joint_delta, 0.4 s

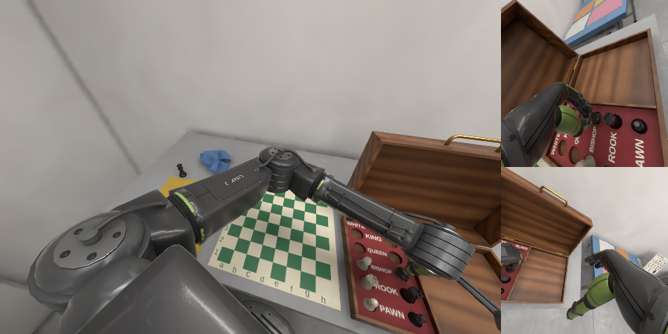R joints 104 78 -60 107 88 -99 28, 412 -396 350, 0 0 -100, 100 0 0, 96, tips 15 -12 123, 21 106 124, 4 106 125, -13 107 122, -28 104 102. L joints 80 -5 -91 90 44 -73 67, 434 -195 69, 3 -1 -100, -84 54 -4, 7, tips 14 -34 124, 24 -54 125, 6 -56 125, -10 -43 56, -22 -42 51. Torso joints 344. Base. Head 37 43. Camera 88 46 538, 58 44 -68, 60 -80 0

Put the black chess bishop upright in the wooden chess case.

L495498497496495504500493t500493498i499502499m500504498r500500500l500500500 B500500500
